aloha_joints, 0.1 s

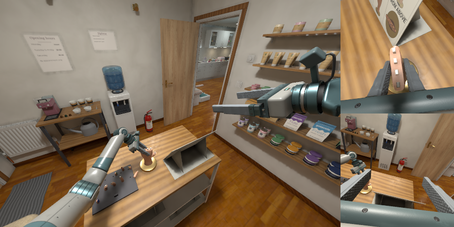R joints 72 51 -23 143 -106 88 39, 521 -186 671, 76 50 -41, 59 -80 12, 128. L joints 38 20 -16 69 59 -89 115, 718 209 147, 15 -56 -82, -97 -26 -1, 32. Torso joints 893. Base. Camera 140 3 842, 86 5 -51, 6 -100 0
[0.667, 0.352, -0.272, 1.209, 1.021, -1.546, 2.005, 0.25, 1.263, 0.895, -0.407, 2.504, -1.853, 1.540, 0.675, 1.00, 0.893, 0.000, 0.000, 0.000]

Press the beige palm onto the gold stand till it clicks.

[0.666, 0.346, -0.283, 1.194, 1.003, -1.538, 2.002, 0.00, 1.264, 0.889, -0.414, 2.492, -1.857, 1.540, 0.667, 1.00, 0.892, 0.000, 0.000, 0.000]
